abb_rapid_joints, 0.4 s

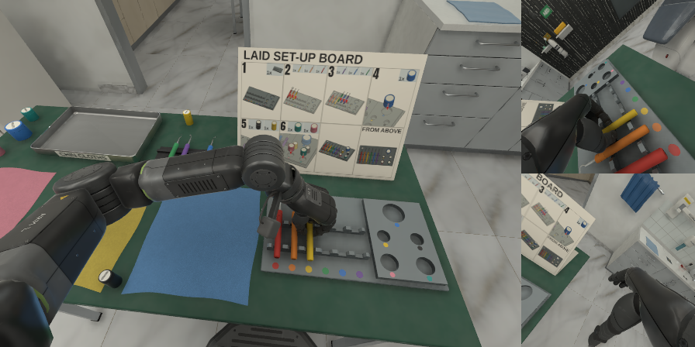R joints 22 102 0 108 95 -69 19, 409 -456 265, 0 0 -100, 100 0 0, 96, tips 15 -12 123, 21 106 124, 4 106 125, -13 107 122, -28 104 102. L joints 63 21 -74 112 70 -67 -7, 329 -77 27, -1 0 -100, 2 100 0, 0, tips 16 -35 124, 16 -57 125, 7 -45 63, -10 -43 56, -22 -42 51. Torso joints 282. Base. Head 6 49. Camera 92 5 516, 62 7 -78, 10 -100 -1
T_ROB_R: MoveAbsJ [21.7,101.6,0.0,108.4,95.1,-69.1,19.3], vmax, fine, tool0;
T_ROB_R: g_MoveTo 96.0;
T_ROB_R: Set_thumb [14.9,-12.0,123.1];
T_ROB_R: Set_index [21.1,105.6,124.2];
T_ROB_R: Set_middle [3.9,106.3,125.3];
T_ROB_R: Set_ring [-12.5,106.7,121.6];
T_ROB_R: Set_little [-28.2,104.4,102.2];
T_ROB_L: MoveAbsJ [63.0,20.9,-74.2,111.8,70.3,-66.8,-7.5], vmax, fine, tool0;
T_ROB_L: g_MoveTo 0.4;
T_ROB_L: Set_thumb [16.0,-35.4,123.9];
T_ROB_L: Set_index [16.4,-57.1,125.4];
T_ROB_L: Set_middle [6.5,-44.6,62.6];
T_ROB_L: Set_ring [-10.3,-43.0,55.8];
T_ROB_L: Set_little [-22.1,-42.2,50.6];
Set_torso [282.3];
Set_base [0.0,0.0,0.0];
Set_head [5.6,48.7];

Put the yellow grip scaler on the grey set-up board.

T_ROB_L: g_MoveTo 3.9;
T_ROB_L: Set_thumb [15.6,-32.9,124.0];
T_ROB_L: Set_index [16.0,-59.8,125.7];
T_ROB_L: Set_middle [6.5,-44.6,63.3];
T_ROB_L: Set_ring [-10.5,-43.2,55.8];
T_ROB_L: Set_little [-21.7,-42.2,50.5];
Set_base [-0.1,0.1,0.0];
Set_head [5.8,48.6];
